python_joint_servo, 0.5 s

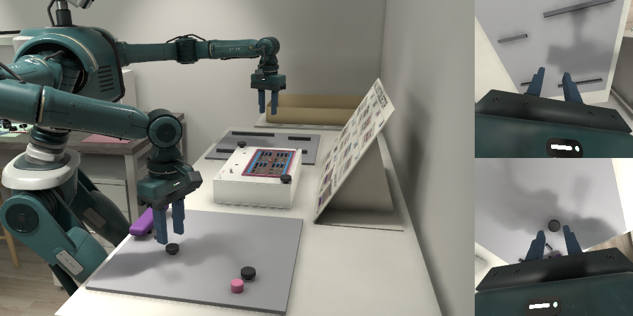R joints 63 101 -79 114 -92 73 53, 300 -490 52, 0 0 -100, -64 -77 0, 36. L joints 89 23 -85 56 -93 94 80, 606 187 131, 0 0 -100, -73 68 0, 36. Torso joints 349. Base. Camera 356 -1273 462, 9 94 -32, 99 -10 -2
right.servo_j([1.093, 1.765, -1.379, 1.984, -1.599, 1.282, 0.931])
right.gripper.move(0.036)
left.servo_j([1.556, 0.405, -1.481, 0.977, -1.626, 1.633, 1.394])
left.gripper.move(0.036)
torso.move(0.349)
base.move(0.000, 0.000, 0.000)

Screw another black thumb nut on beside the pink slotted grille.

right.servo_j([1.075, 1.757, -1.399, 1.968, -1.617, 1.240, 0.923])
